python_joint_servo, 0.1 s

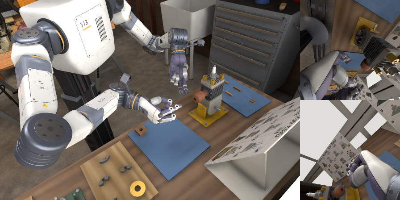R joints 74 45 -118 133 -23 -90 -155, 505 -114 194, 76 64 -13, 61 -77 -21, 0, tips 21 44 80, 18 48 125, 6 44 75, -10 40 66, -22 39 59. L joints 19 29 -26 122 60 -79 163, 482 41 168, 41 -90 -12, 12 -8 99, 58, tips 15 -10 124, 23 -83 126, 6 -84 125, -10 -41 66, -21 -39 60. Torso joints 802. Base. Camera 659 -577 668, -37 65 -67, 91 41 -10
right.servo_j([1.289, 0.787, -2.063, 2.313, -0.403, -1.562, -2.705])
right.gripper.move(0.000)
right.move_thumb(0.021, 0.044, 0.080)
right.move_index(0.018, 0.048, 0.125)
right.move_middle(0.006, 0.044, 0.075)
right.move_ring(-0.010, 0.040, 0.066)
right.move_little(-0.022, 0.039, 0.059)
left.servo_j([0.332, 0.511, -0.447, 2.132, 1.041, -1.378, 2.843])
left.gripper.move(0.058)
left.move_thumb(0.015, -0.010, 0.124)
left.move_index(0.023, -0.083, 0.126)
left.move_middle(0.006, -0.084, 0.125)
left.move_ring(-0.010, -0.041, 0.066)
left.move_little(-0.021, -0.039, 0.060)
torso.move(0.802)
base.move(0.000, 0.000, 0.000)

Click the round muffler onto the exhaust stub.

right.servo_j([1.331, 0.844, -2.053, 2.349, -0.377, -1.526, -2.722])
right.move_thumb(0.022, 0.045, 0.081)
right.move_index(0.017, 0.048, 0.124)
right.move_ring(-0.010, 0.040, 0.067)
left.servo_j([0.333, 0.565, -0.380, 2.247, 1.113, -1.445, 2.912])
left.gripper.move(0.059)
left.move_index(0.024, -0.084, 0.126)
